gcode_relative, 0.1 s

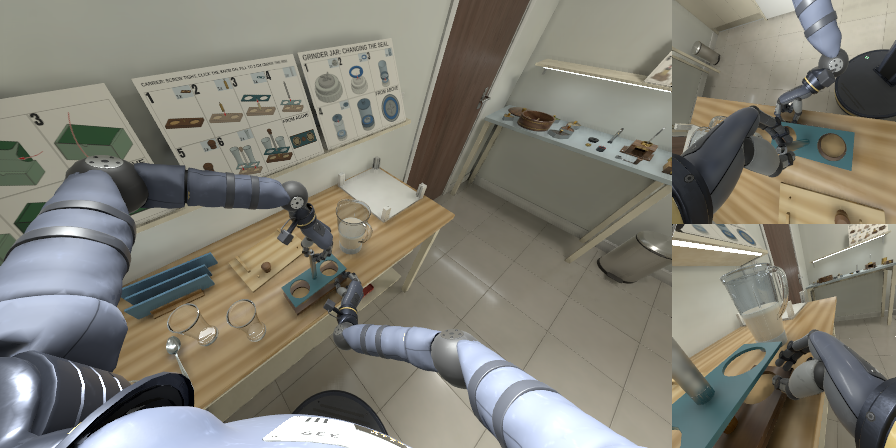R 528 80 32, 66 56 -50, 74 -62 26, 14, tips 16 33 124, 23 61 126, 6 62 125, -10 40 66, -21 39 60. L 490 165 212, -1 34 -94, -4 94 34, 13, tips 16 -33 124, 23 -59 125, 6 -62 125, -10 -42 56, -22 -42 51. Base. Head 11 48. Camera 123 16 779, 66 13 -74, 20 -98 0

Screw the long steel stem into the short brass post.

T1 G91 G1 X0.0 Y0.0 Z0.0 A0.0 B0.0 C0.0 S22.9
T2 G91 G1 X0.6 Y-1.0 Z0.0 A-0.1 B-0.3 C-5.6 S0.0
T2 M100 (thumb) 0.2 7.1 3.0
T2 M100 (index) 1.0 -2.8 0.4
T2 M100 (middle) 0.2 -3.8 1.2
